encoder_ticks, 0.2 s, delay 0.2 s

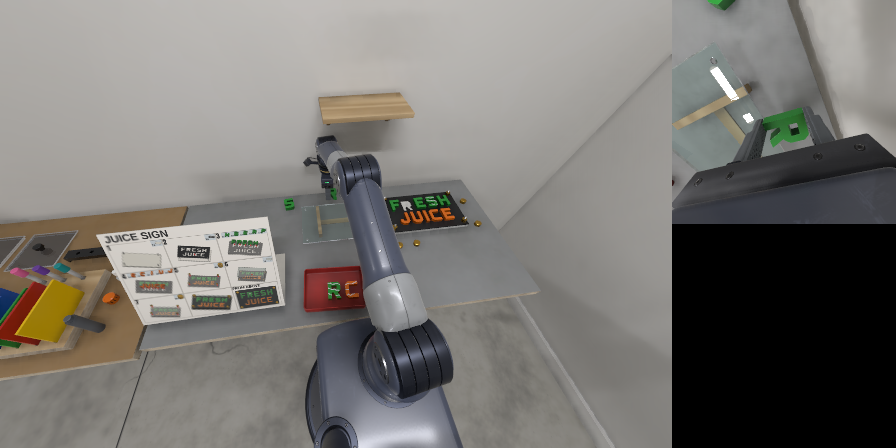R joints -7 75 30 0 74 106, 718 78 67, 1 0 -100, 99 -16 1, 55. Torso joints 590. Base. Head -8 52. Camera 17 144 749, 61 -9 -79, -14 -99 0
1972,2899,2395,2046,2893,3253,55,590,0,0,2048,1957,2641

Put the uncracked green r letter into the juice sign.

2048,2772,2622,2048,2795,3143,49,590,0,0,2048,1958,2640
